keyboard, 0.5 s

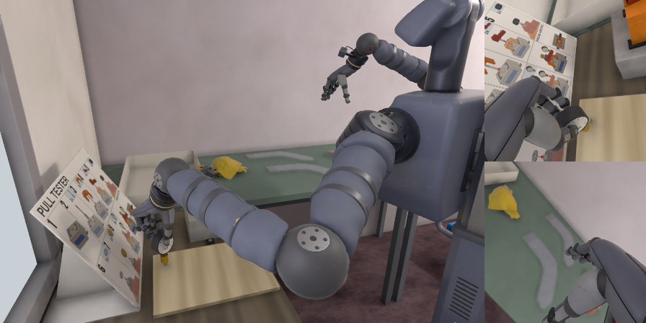R 364 139 1171, 0 100 0, -54 0 84, 96, tips 15 -12 123, 21 106 124, 4 106 125, -13 107 122, -28 104 102. L -201 404 622, 0 100 0, 71 0 -70, 14, tips 17 -29 124, 22 -61 125, 0 -56 125, -10 -40 59, -21 -40 53. Base. Camera 505, 0 32 95, 100 1 0

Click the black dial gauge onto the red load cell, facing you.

L> a23 r60 w89 q18 x14 thumb -3 0 0 ring -1 -1 -1 little 0 0 -1
